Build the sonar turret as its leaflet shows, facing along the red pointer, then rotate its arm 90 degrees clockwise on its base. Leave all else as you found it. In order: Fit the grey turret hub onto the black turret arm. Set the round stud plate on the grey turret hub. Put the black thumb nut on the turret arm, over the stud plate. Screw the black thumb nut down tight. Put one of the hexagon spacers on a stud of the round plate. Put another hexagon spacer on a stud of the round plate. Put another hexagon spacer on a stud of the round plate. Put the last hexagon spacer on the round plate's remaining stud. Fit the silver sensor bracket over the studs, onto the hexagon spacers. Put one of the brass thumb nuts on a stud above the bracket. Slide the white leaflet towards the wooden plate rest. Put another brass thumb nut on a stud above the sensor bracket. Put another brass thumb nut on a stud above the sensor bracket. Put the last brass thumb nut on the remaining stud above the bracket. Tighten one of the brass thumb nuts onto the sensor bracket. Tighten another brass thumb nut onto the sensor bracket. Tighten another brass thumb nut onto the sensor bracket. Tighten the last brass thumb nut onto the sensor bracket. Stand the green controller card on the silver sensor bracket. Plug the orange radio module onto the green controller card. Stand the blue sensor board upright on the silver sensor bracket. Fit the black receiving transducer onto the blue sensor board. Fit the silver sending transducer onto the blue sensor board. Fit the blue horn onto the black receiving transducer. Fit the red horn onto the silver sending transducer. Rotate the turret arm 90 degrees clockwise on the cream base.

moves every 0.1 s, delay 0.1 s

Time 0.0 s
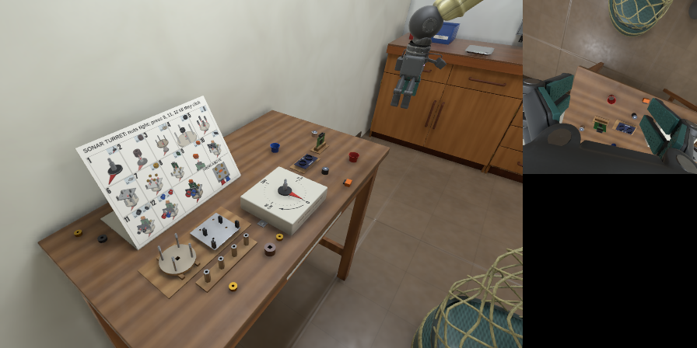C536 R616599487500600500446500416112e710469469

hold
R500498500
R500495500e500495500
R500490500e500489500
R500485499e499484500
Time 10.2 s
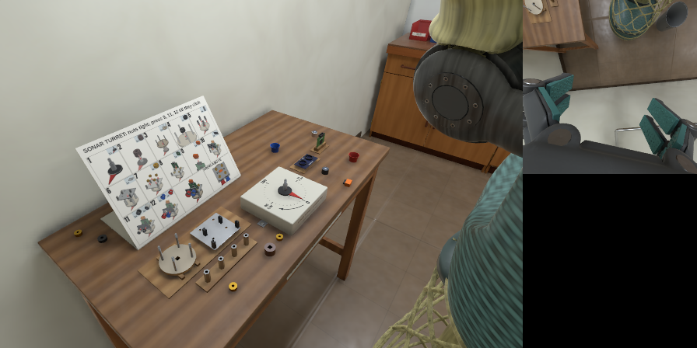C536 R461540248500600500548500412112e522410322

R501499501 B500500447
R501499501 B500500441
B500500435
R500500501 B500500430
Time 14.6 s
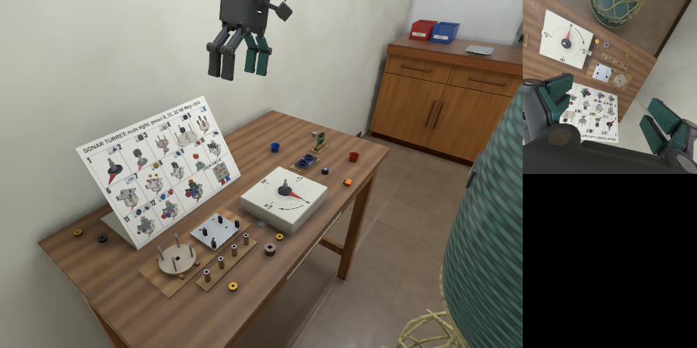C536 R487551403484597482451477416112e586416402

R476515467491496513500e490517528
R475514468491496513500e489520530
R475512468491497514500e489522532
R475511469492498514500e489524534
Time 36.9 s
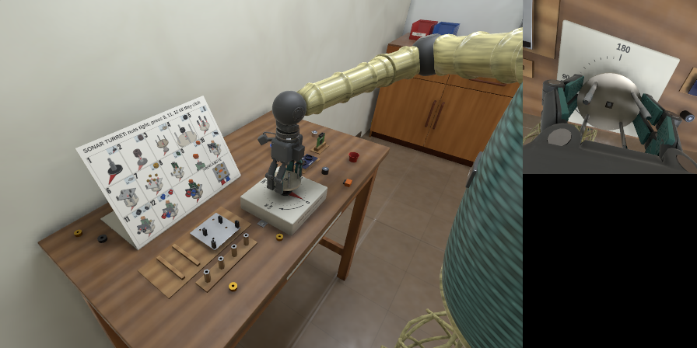C536 R517639433500600500562500579090e624563484

R500504499
R500503499
hold
R500500499
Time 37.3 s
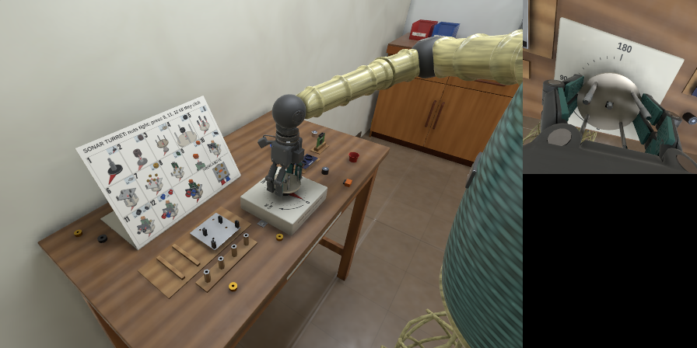C536 R517641433500600500562500579090e624564484

R499500499
R500501499
R500501500
R501502500
R500502499
R500502499
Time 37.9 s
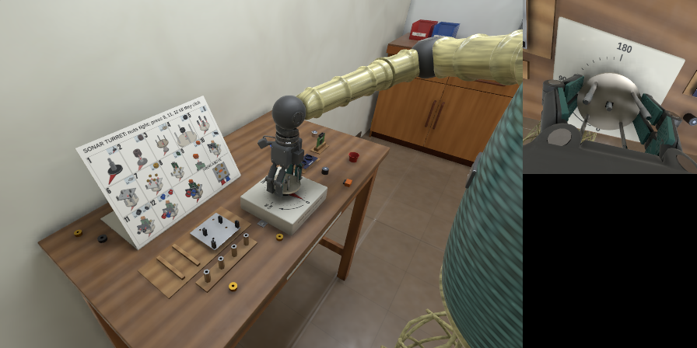C536 R517641433500600500562500579090e624564484

R500504499
R500504499
hold
hold
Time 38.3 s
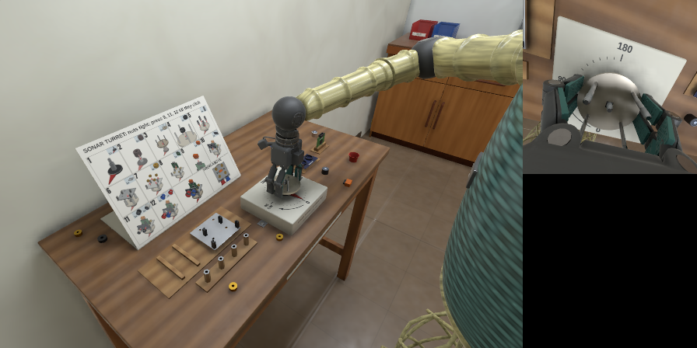C536 R517642433500600501562500579090e624564484

R500500500
hold
hold
hold
R500499500
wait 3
R500500499500500500516
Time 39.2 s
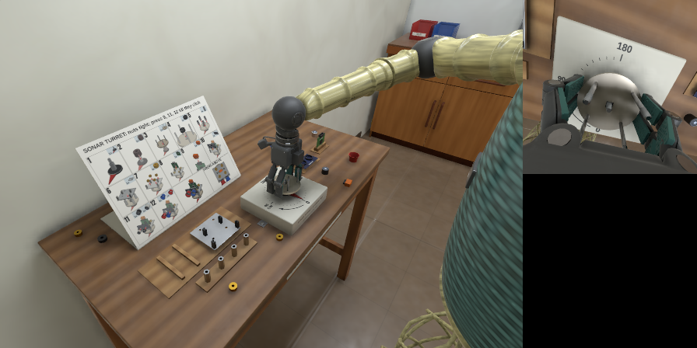C536 R517642433500600500562500579090e624564484

hold
hold
hold
hold
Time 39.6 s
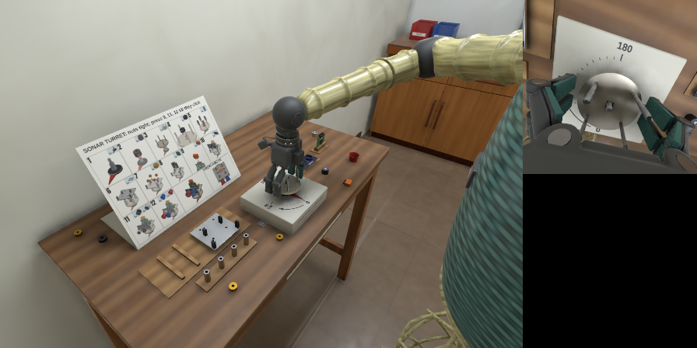C536 R517642433500600500562500579106e624564484

R500494500
R500487499
R500473499
R500459500e501483504
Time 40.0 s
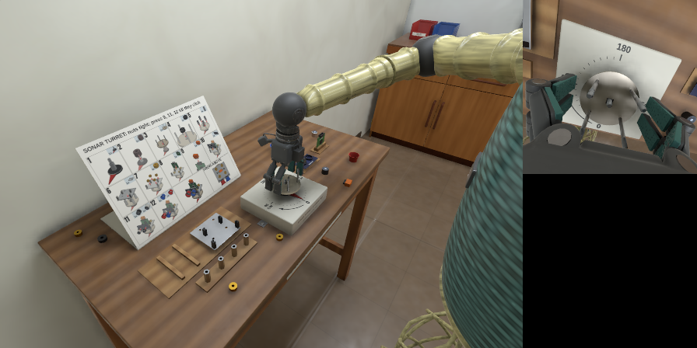C536 R517638432500600500562500579106e624563484

R495448499e494481503
R488446495501498499500e485480503
R471455490502495499500e465484500
R454469485502492498500e446490495
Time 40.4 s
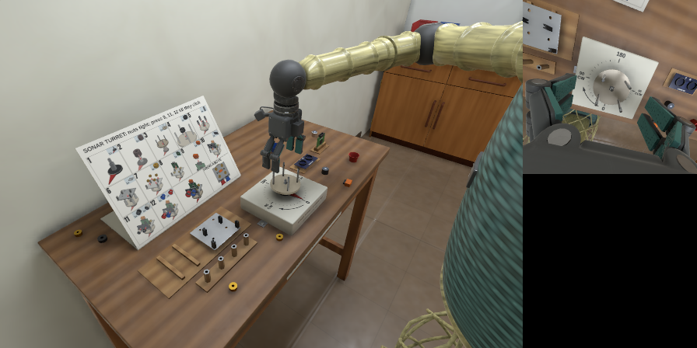C536 R511615431499600502559499581106e617553486

R443481482502490498500e436495490
R440487481503490499500e435494486
R442490481504490499500e437494483
R442491481504489500500e440495480
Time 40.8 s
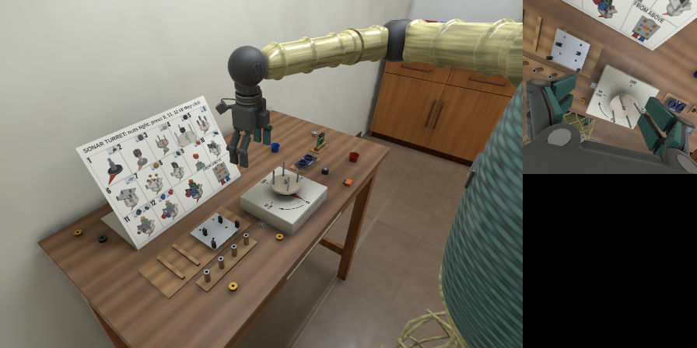C536 R486608423502600506546494588106e589551480

R441492480503489500500
R440492480503490500500
R440491480504490500500
R441491480504489500500e446492468
